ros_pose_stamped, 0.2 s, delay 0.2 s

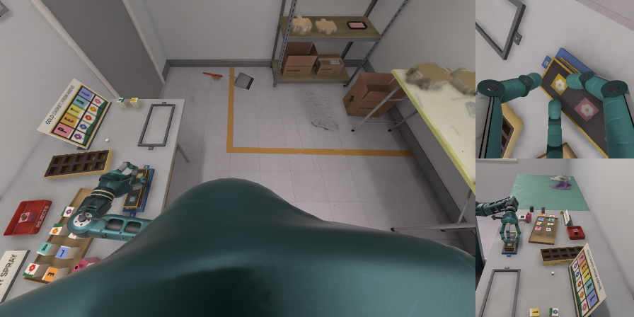R 386 377 59, 60 -8 -79, -79 11 -61, 37, tips 0 -28 152, 22 13 152, -23 13 151. Base. Camera 91 -10 678, 45 -6 -89, -14 -99 0
pose: {position: {x: 0.3858, y: 0.3769, z: 0.0589}, orientation: {x: -0.621, y: 0.715, z: -0.242, w: 0.211}}
gripper: {position: 0.0369}
thumb: {thumb_x: 0.0000, thumb_y: -0.0279, thumb_z: 0.1523}
index: {index_x: 0.0225, index_y: 0.0130, index_z: 0.1515}
middle: {middle_x: -0.0228, middle_y: 0.0132, middle_z: 0.1514}
base: {forward: 0.0000, left: 0.0000, turn_left: 0.000}

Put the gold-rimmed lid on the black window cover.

pose: {position: {x: 0.3846, y: 0.3773, z: 0.0677}, orientation: {x: -0.622, y: 0.716, z: -0.241, w: 0.207}}
gripper: {position: 0.0635}
thumb: {thumb_x: 0.0000, thumb_y: -0.0397, thumb_z: 0.1523}
index: {index_x: 0.0400, index_y: 0.0230, index_z: 0.1530}
middle: {middle_x: -0.0389, middle_y: 0.0224, middle_z: 0.1531}
